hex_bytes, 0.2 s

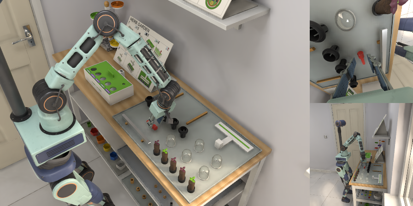R -1 1001 973, -21 93 29, -80 0 -60, 44. Base. Camera 1058, 0 67 74, 100 0 0

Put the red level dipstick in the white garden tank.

8317FF7D680B64C808ADB800800800
